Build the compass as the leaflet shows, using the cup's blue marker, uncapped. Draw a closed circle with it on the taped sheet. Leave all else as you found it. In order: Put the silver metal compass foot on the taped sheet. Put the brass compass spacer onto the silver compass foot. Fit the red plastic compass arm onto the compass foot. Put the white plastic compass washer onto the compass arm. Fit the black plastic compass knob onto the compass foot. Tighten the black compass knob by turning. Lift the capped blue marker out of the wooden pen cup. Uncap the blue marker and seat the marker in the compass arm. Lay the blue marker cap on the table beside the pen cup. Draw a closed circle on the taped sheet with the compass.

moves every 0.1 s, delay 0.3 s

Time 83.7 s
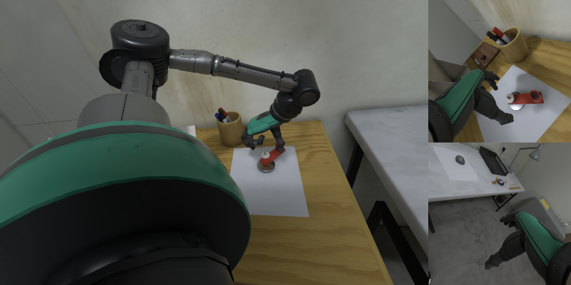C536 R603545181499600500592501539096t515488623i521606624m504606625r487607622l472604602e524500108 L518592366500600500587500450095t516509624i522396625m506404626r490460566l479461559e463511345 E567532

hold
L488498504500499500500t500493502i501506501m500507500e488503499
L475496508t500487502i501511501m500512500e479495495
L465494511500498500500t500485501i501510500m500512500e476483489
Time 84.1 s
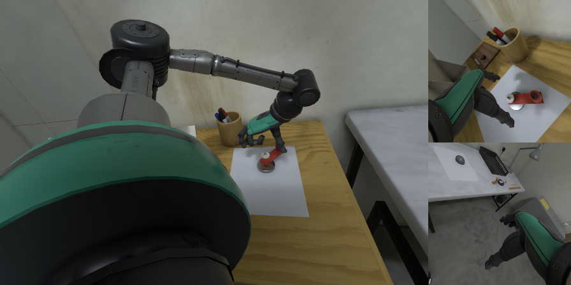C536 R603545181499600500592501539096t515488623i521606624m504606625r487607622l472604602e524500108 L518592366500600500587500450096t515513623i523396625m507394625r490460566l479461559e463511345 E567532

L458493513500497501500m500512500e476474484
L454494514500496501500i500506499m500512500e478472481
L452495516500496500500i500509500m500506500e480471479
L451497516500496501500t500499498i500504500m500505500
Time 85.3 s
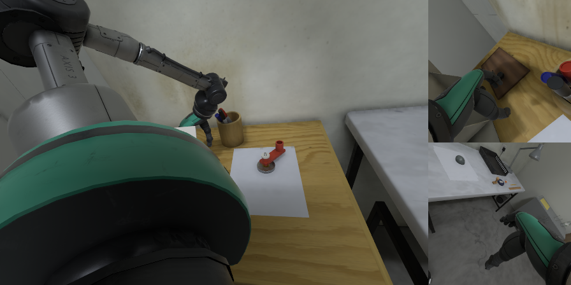C536 R604545181499600500592501539096t515488623i521606624m504606625r487607622l472604602e524500108 L462592384501600500593499463058t515490624i524417626m506417625r490460566l479461559e440490326 E567532

L464510511500497500500m500498500
L471508509
L479506507500498501500
L488503504
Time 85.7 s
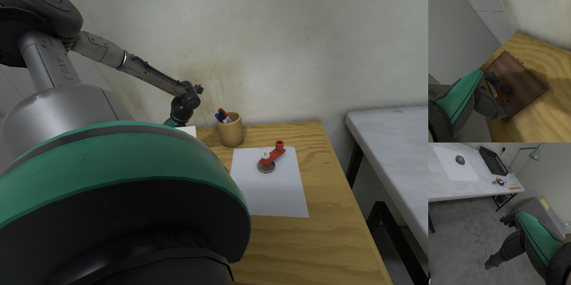C536 R604545181499600500592501539096t515488623i521606624m504606625r487607622l472604602e524500108 L444596390501600500595499467057t515489624i524418626m506417625r490460566l478461560e438491326 E567532

hold
hold
hold
hold
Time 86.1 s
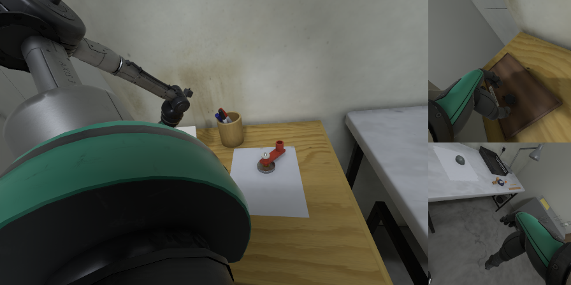C536 R604545181499600500592501539096t515488623i521606624m504606625r487607622l472604602e524500108 L438598392500600500595500469057t515489624i524417626m506417625r490460566l478461560e437492326 E567532

L500506500t500495500i500505500m500505500
L500513500
L500516500t500495500i500505500m500505500
L500515500t500496500i500505500m500505500
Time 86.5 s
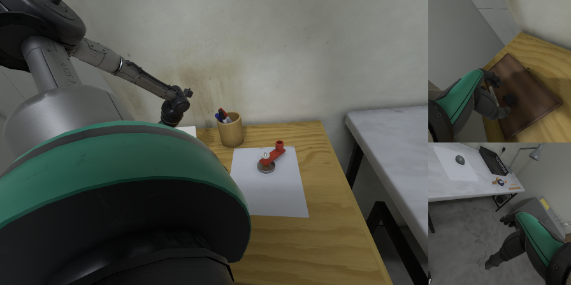C536 R604545181499600500592501539096t515488623i521606624m504606625r487607622l472604602e524500108 L438599392500600500595500469056t515488624i524418626m506418625r490460566l478461560e438493327 E567532

L500514500t500496500i500506500m500505500
L500512500t500496500i500506500m500505500
L500510499t500496500i500506500m500505500
L500508500t500496500i500506500m500505500
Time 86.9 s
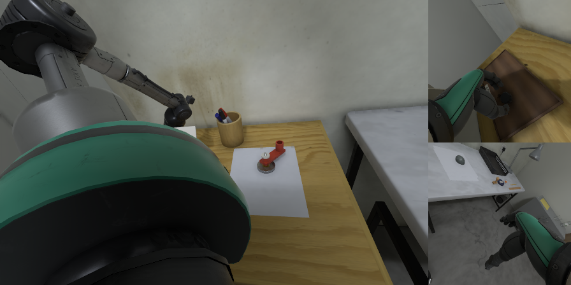C536 R604545181499600500592501539096t515488623i521606624m504606625r487607622l472604602e524500108 L438605392500600500595500469043t515483624i524425626m506425625r490460566l478461560e438496330 E567532

L500505500t500496500i500506500m500505500
L500501500500501500500t500496500i500507500m500505500
Lt500495500i500507500m500505500
Lt499495500i500507500m500505500
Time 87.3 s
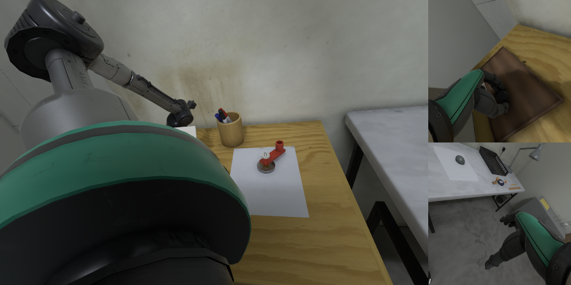C536 R604545181499600500592501539096t515488623i521606624m504606625r487607622l472604602e524500108 L439609392500600500595500469031t515478625i524433626m506431625r490460566l478461560e439499331 E567532

Lt499500500i500502499m500505500
L500500500500499500500t500497500i499504499m500501500
Lt502488497i499507498m500504498r500500498l501500499
Lt503479494i498510497m499506496r500500497l501500497
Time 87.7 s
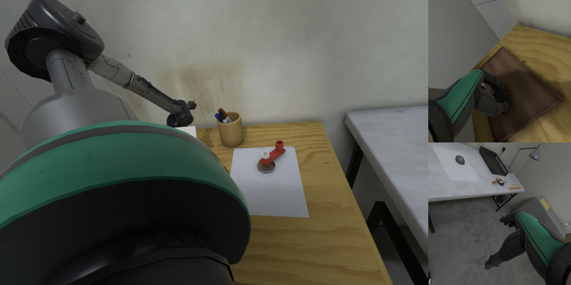C536 R604545181499600500592501539096t515488623i521606624m504606625r487607622l472604602e524500108 L439609392500600500595500468025t514477625i524438626m506436626r490460566l478461560e439498331 E567532

L500499500t503475493i498512496m499510496
L500492500i497513496m499510496r500500497l501500497
L500485500r500500497l501500497
L502481499500501500500r500500497
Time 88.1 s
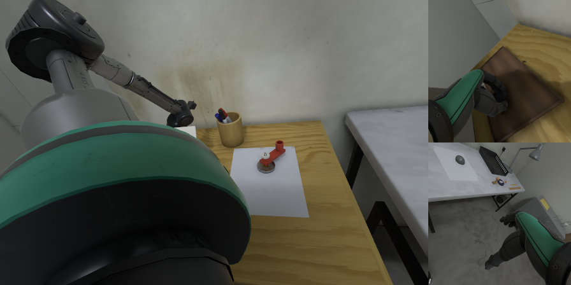C536 R604545181499600500592501539096t515488623i521606624m504606625r487607622l472604602e524500108 L439609392500600500595500469022t515474624i524438626m506436625r490460564l479461558e439499331 E567532

L505480498500502500500r500500497l500500498
L514482495500505500500r500500497l500500498
L524485493500508500500
L534486490500512500500r500499498l500499498
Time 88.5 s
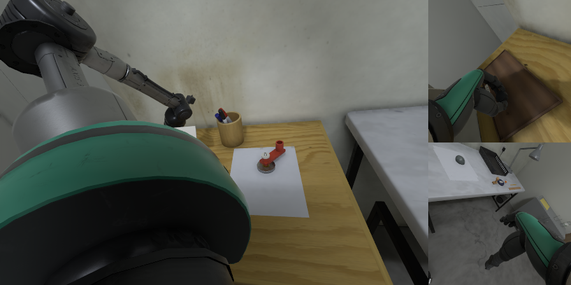C536 R604545181499600500592501539096t515488623i521606624m504606625r487607622l472604602e524500108 L440602392500600500595500468022t515474624i524438626m506437625r491460561l479461555e438494328 E567532

L541485488500514500500
L546486486500515500500
L548488485499516500500t502477493r499499499l500499499
L549490485499517499500
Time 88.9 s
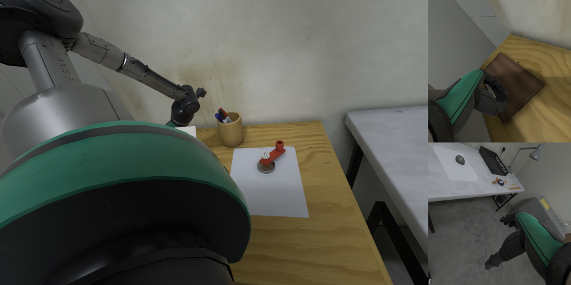C536 R604545181499600500592501539096t515488623i521606624m504606625r487607622l472604602e524500108 L453595388499600500588501453022t515474624i524438626m506437625r491460558l479460552e439489325 E567532

L549492486500517499500
L550494485500517500500r500499499l500499499
L550496485500517500500
L550498485499517499500
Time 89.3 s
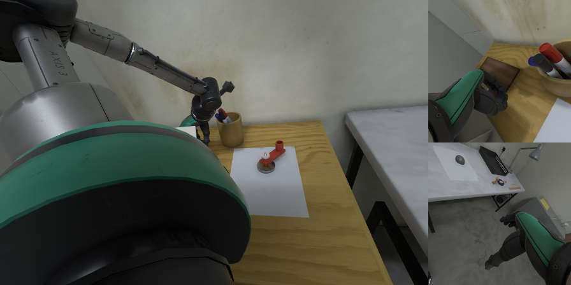C536 R604545181499600500592501539096t515488623i521606624m504606625r487607622l472604602e524500108 L475590381500600500574500432022t514474624i524438626m506437625r490459557l479459552e440488325 E567532

L549499485499517499500r500498499
L548501486500517500500e513513516
L547504486500516500500
L542505488500514499500
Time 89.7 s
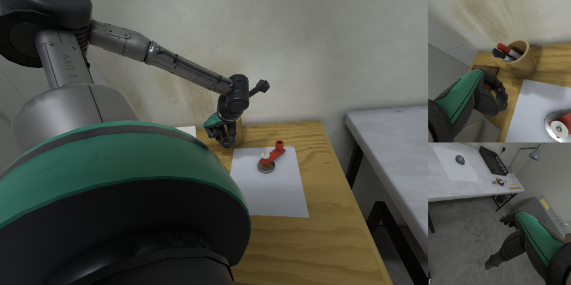C536 R604545181499600500592501539096t515488623i521606624m504606625r487607622l472604602e524500108 L496589374499600500554500416022t514474624i524438626m506437625r490458556l478458551e444492330 E567532

L534505490500512499500
L525504492500509500500
L517502495500506500500
L508501497
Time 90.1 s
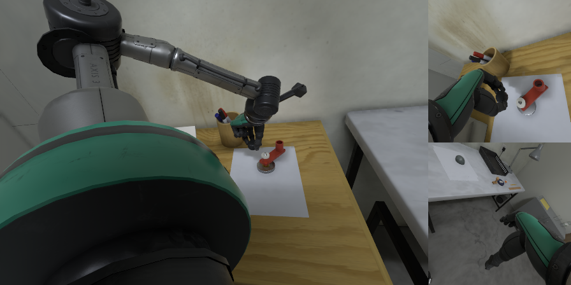C536 R604545181499600500592501539096t515488623i521606624m504606625r487607622l472604602e524500108 L514591369499600500535501406022t514474624i524438626m506437625r490457556l478458551e449500337 E567532

L502500499
L500500500500500499500
hold
hold
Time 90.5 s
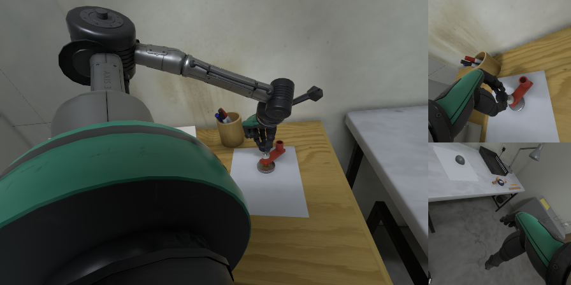C536 R604545181499600500592501539096t515488623i521606624m504606625r487607622l472604602e524500108 L519592367499600500530501404022t514474624i524438626m506437625r490457556l478458551e451504340 E567532

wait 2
L500502500
L501505500
L501507501
L501507501
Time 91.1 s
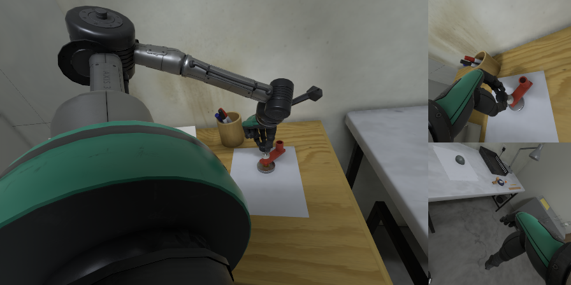C536 R604545181499600500592501539096t515488623i521606624m504606625r487607622l472604602e524500108 L519592368500600500530500404022t514474624i524438626m506437625r490457556l478458551e451504340 E567532

L500507500
L500507500
L500507500
L499508499
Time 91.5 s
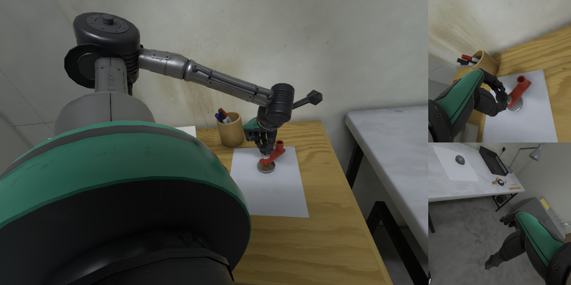C536 R604545181499600500592501539096t515488623i521606624m504606625r487607622l472604602e524500108 L519595368500600500530500404022t514474624i524438626m506437625r490457556l478458551e452506341 E567532

hold
hold
L499504500
L499501500
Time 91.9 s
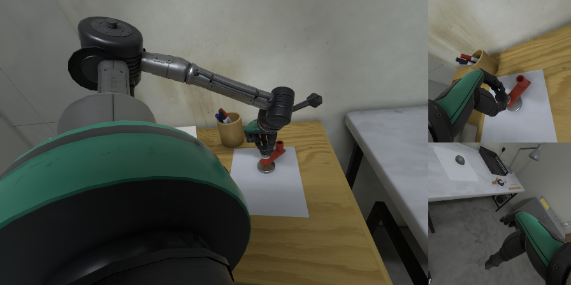C536 R604545181499600500592501539096t515488623i521606624m504606625r487607622l472604602e524500109 L520596368500600501530501404022t514474624i524439626m505436625r490457556l478458551e452507342 E567532

hold
hold
hold
hold
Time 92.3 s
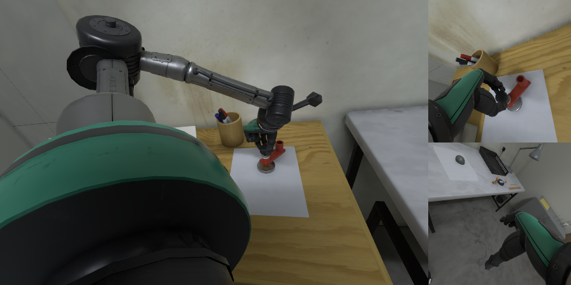C536 R604545181499600500592501539096t515488623i521606624m504606625r487607622l472604602e524500108 L519595368500600500530501404022t514474624i524439626m505437625r490457556l478458551e452507341 E567532

hold
Li498514495
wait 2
L500501498e502498500
Le502496499
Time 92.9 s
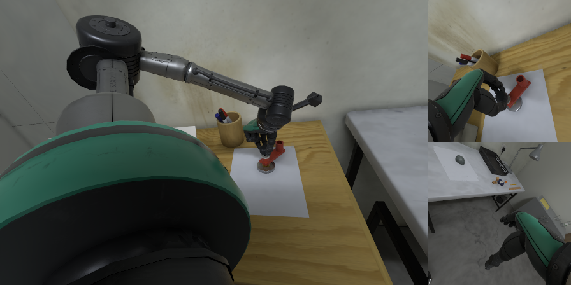C536 R604545181499600500592501539096t515488623i521606624m504606625r487607622l472604602e524500108 L519595368500600501530501404022t514474624i524439626m505437625r490457556l478458551e452507341 E567532

L499501498
hold
L500500500
L500501500
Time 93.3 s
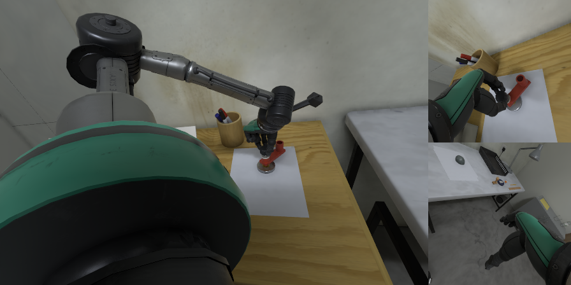C536 R603545181499600500592501539096t515488623i521606624m504606625r487607622l472604602e524500108 L519596367500600500530500404022t514474624i524439626m505437625r490457556l478458551e452506341 E567532

L500502500
L500503500
L500503500
L499502500
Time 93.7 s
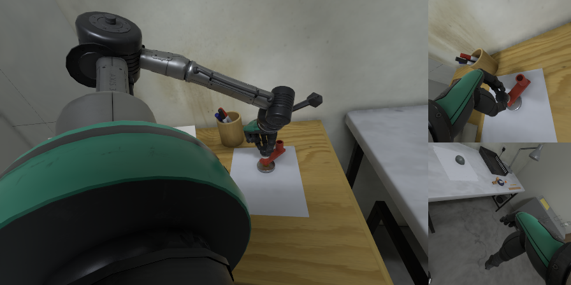C536 R603545181499600500592501539096t515488623i521606624m504606625r487607622l472604602e524500108 L519596367500600500530500404022t514474624i524439626m505437625r490457556l478458551e452506341 E567532

hold
hold
hold
L499502499499510500500t504472491i497516494m500512495
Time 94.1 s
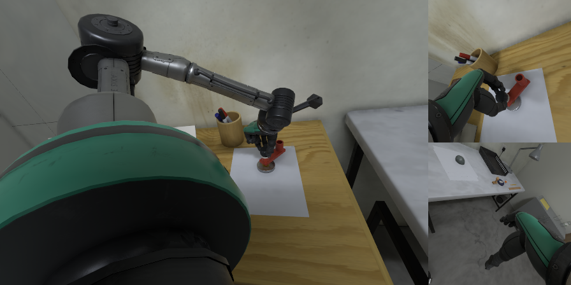C536 R603545181499600500592501539096t515488623i521606624m504606625r487607622l472604602e524500108 L519597368500600501530501404022t514474624i524439626m505437625r490457556l478458551e452506341 E567532

L500502499499521500500t504471490m500513495
L500502499499531500500
L500503499500539500500
L500503499500545500500e490471479
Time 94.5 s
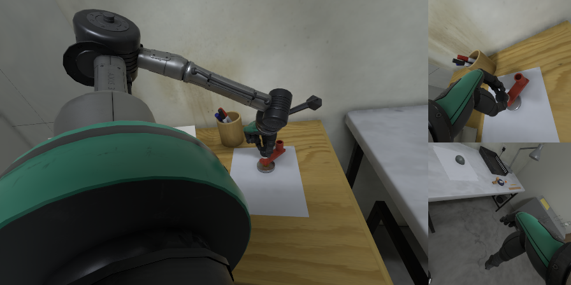C536 R603545181499600500592501539096t515488623i521606624m504606625r487607622l472604602e524500108 L519597367500600500515500401021t515474624i524439626m506437625r490457556l478458551e451503339 E567532

L499503498499548500500
L499503498499549500500
L499503499499549500500
L499503499499549500500
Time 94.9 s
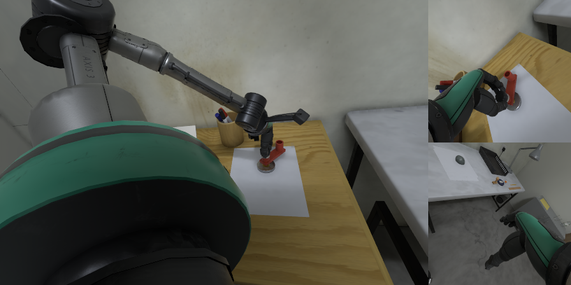C536 R603545181499600500592501539096t515488623i521606624m504606625r487607622l472604602e524500109 L520597367500600501453500411021t515474624i524440626m506437625r490457556l478458551e447491331 E567532

L499503499499549500500e520492502
L498503498499549500500e518501508
L498503498499549500500
L498503499499549500500
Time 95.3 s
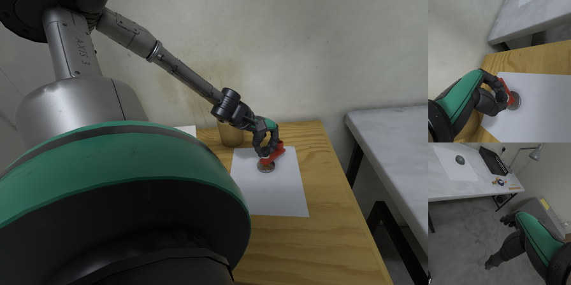C536 R603545181499600500592501539096t515488623i521606624m504606625r487607622l472604602e524500109 L520597367500600501406500465021t515474624i524440626m506437625r490457556l478458551e453485328 E567532

L498503499499549500500
L498503499499549500500
L497503499499549500500
L497503500499549501500e522522516
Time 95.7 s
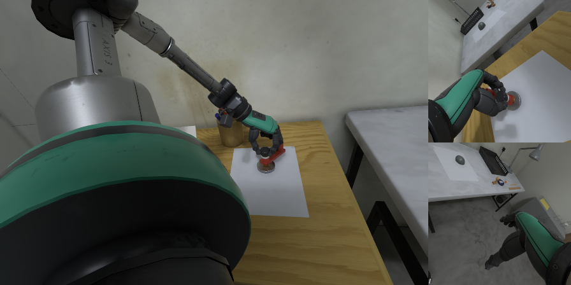C536 R604545181499600500592501539096t515488623i521606624m504606625r487607622l472604602e524500108 L519597366500600501407500536021t515474624i524440626m506437625r490457556l478458551e460490334 E567532

L498503500499549501500
L498503500500549501500
L498503501500549500500e530513507
L498503501499549501500
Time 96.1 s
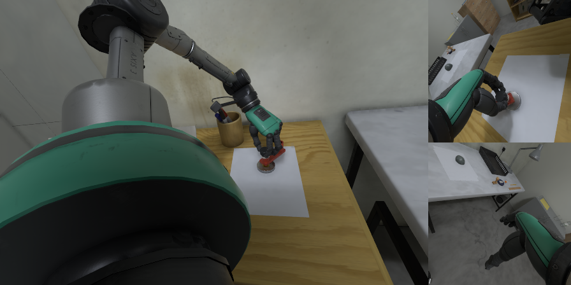C536 R603545181499600500592501539096t515488623i521606624m504606625r487607622l472604602e524500108 L519597366500600500454500589021t515474624i524440626m506437625r490457556l478458551e468498340 E567532

L498503501499549501500
L499503501500549501500
L499503501500549501500
L499503501499549501500e516497495
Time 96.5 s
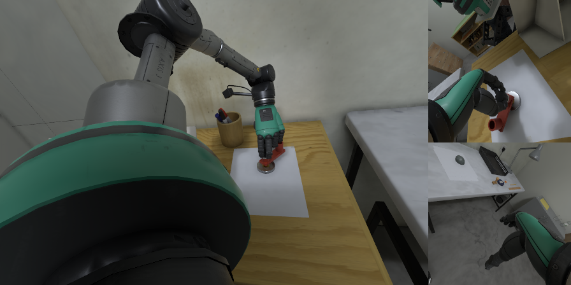C536 R604545181499600500592501539096t515488623i521606624m504606625r487607622l472604602e524500108 L518597367500600500524500597021t515474624i524440626m506437625r490457556l478458551e480503342 E567532

L499503501499549501500e508496496
L499503501500549500500e500495498
L500503501500549500500e495494498
L500503501500547500500
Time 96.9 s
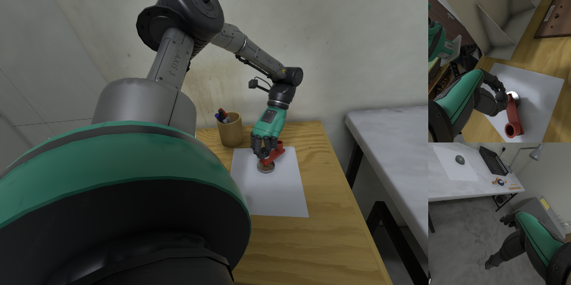C536 R603545181499600500592501539096t515488623i521606624m504606625r487607622l472604602e524500108 L518597367500600500582500557021t515474624i524440626m506437625r490457556l478458551e487501340 E567532

L501503501500543501500
L501503501500535501500e493493498
L500503500500526500500e486501503
L500503500500515500500
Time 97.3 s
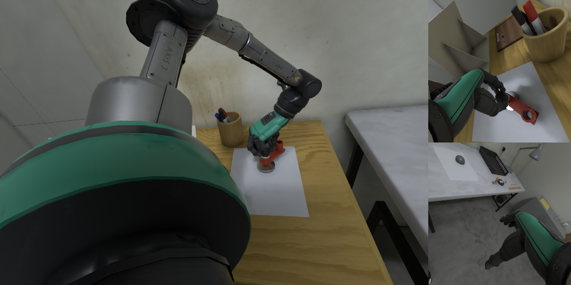C536 R603545181499600500592501539096t515488623i521606624m504606625r487607622l472604602e524500108 L518597368500600500600500492021t515474624i524440626m506437625r490457556l478458551e485496338 E567532

hold
hold
hold
L499501500t501477493i497512496m500509497
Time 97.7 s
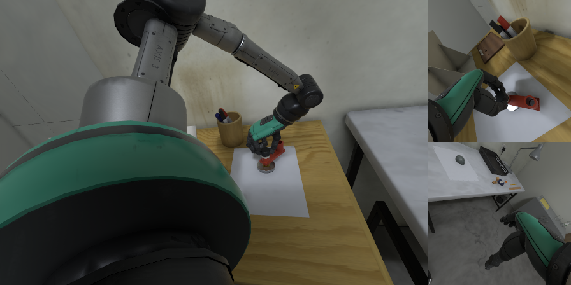C536 R604545181499600500592501539096t515488623i521606624m504606625r487607622l472604602e524500108 L519597368500600500595500468021t515474624i524440626m506437625r490457556l478458551e481496339 E567532

L499500500t500492498i499504499m500503499
Lt500501500i500499500m500499500
L500501500500498500500t500501500i500499500m500499500
L500501500500489500500t500501500i500498500m500498500
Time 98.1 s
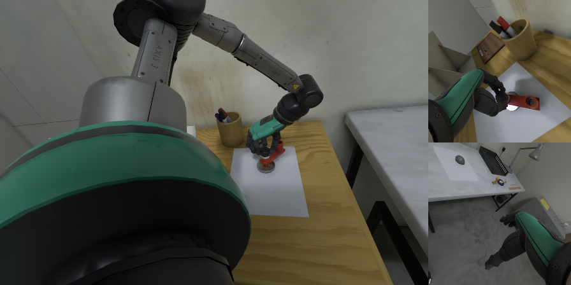C536 R603545181499600500592501539096t515488623i521606624m504606625r487607622l472604602e524500108 L518597367500600500595500468022t515475625i524439626m506437625r490457556l478458551e481496339 E567532

L500500500500478500500t500501500i500498500m500498500
L500500500500465500500t500504500i500493500m500494500r500501501l500501501
L500500500500455500500t500509499i500486499m500489499r500501502
L500500500500449500500t500508500i499487499m500489500r500502506l500501504
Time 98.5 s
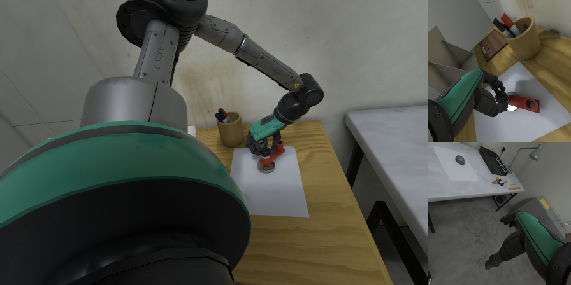C536 R603545181499600500592501539096t515488623i521606624m504606625r487607622l472604602e524500108 L518597367500600500599500484027t515477625i524437626m506435625r490457556l478458551e482498339 E567532

L500500500500446499500t500504500r500501504l500501504
L499500501500445499500m501497500r500502507l501501506
L499500501500445500500
L499500500500445500500r500501504l501501504
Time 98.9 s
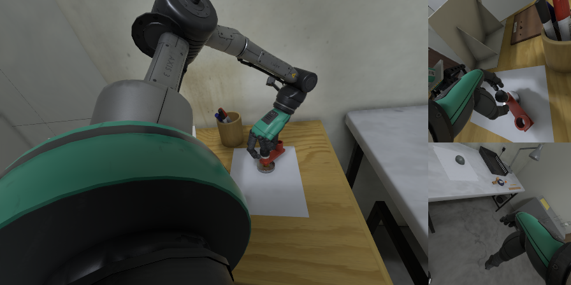C536 R603545181499600500592501539096t515488623i521606624m504606625r487607622l472604602e524500108 L518597367500600500584500555047t515485624i524423625m506423625r490459560l478460554e483504342 E567532

L500500500500444499500t500499500l500500502
L499500500500444499500r500500501
L499500499500445500500
L500500499500445500500e462487490
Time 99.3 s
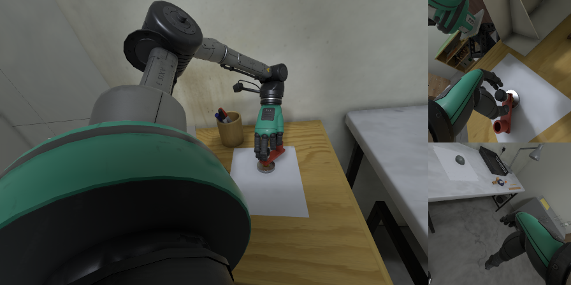C536 R603545181499600500592501539096t515488623i521606624m504606625r487607622l472604602e524500108 L518597368500600500515500599047t515484625i523423625m507422625r490460565l479461559e472509345 E567532

L501499499500445500500
L500499500501444500500
L498500500501444500500
L498499500500444500500
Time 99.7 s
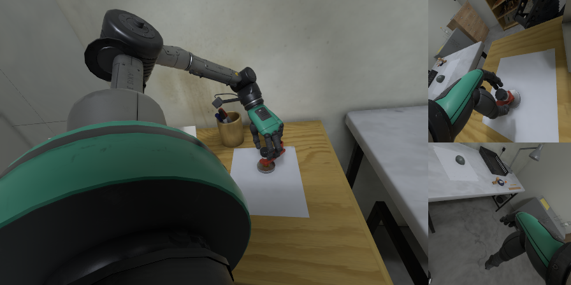C536 R604545181499600500592501539096t515488623i521606624m504606625r487607622l472604602e524500108 L519597367500600500437500577046t515484624i523423625m507422625r490460566l478461559e456504341 E567532

L499499501500445500500
L499500501501445500500
L499500500501445500500
L500500500501445501500
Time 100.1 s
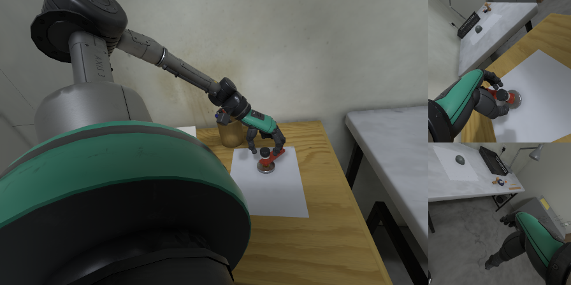C536 R604545181499600500592501539096t515488623i521606624m504606625r487607622l472604602e524500108 L519597367500600499400500504046t515484624i523423625m507422625r490460566l478461559e450491332 E567532

L501500501501445501500
L501500501501445500500e517496502
L501500500501445500500e505513513
L500500499500447501500
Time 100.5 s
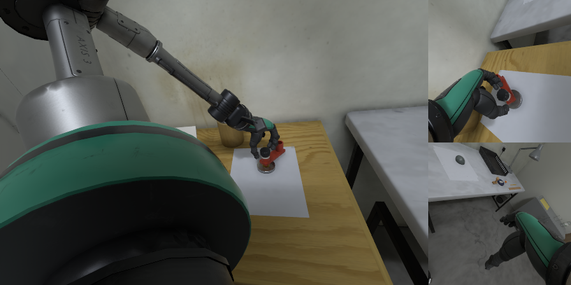C536 R604545181499600500592501539096t515488623i521606624m504606625r487607622l472604602e524500108 L519597368501600499430500428046t515484624i523423625m507422625r490460566l478461559e454483327 E567532

L500500499500452501500
L501500500500461501500
L502500500500471501500
L502500500500485501500
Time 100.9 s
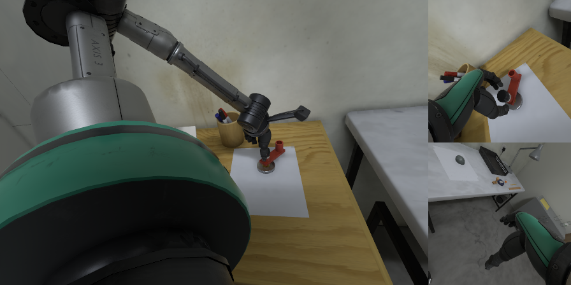C536 R604545181499600500592501539096t515488623i521606624m504606625r487607622l472604602e524500108 L518597367501600500502500400046t515484624i523423625m507422625r490460566l478461559e457490333 E567532

hold
hold
L500500500500500500500
hold
